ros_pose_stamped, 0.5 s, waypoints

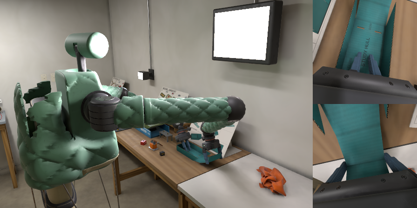R 792 -137 54, 0 -31 -95, 100 1 0, 107. L 787 130 17, 1 -58 -82, -100 -2 0, 21. Base. Camera -206 -1162 832, 48 83 -27, 86 -51 -4
right_pose: {position: {x: 0.7916, y: -0.1366, z: 0.0544}, orientation: {x: 0.693, y: 0.703, z: -0.113, w: 0.112}}
right_gripper: {position: 0.1071}
left_pose: {position: {x: 0.7874, y: 0.1299, z: 0.0171}, orientation: {x: 0.679, y: -0.669, z: 0.216, w: 0.211}}
left_gripper: {position: 0.0214}
base: {forward: 0.0000, left: 0.0000, turn_left: 0.000}

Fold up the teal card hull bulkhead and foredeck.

right_pose: {position: {x: 0.7898, y: -0.0368, z: 0.1355}, orientation: {x: 0.694, y: 0.704, z: -0.106, w: 0.108}}
right_gripper: {position: 0.1053}
left_pose: {position: {x: 0.7858, y: 0.1296, z: 0.0085}, orientation: {x: 0.679, y: -0.669, z: 0.215, w: 0.211}}
left_gripper: {position: 0.0215}
base: {forward: -0.0001, left: 0.0001, turn_left: 0.000}
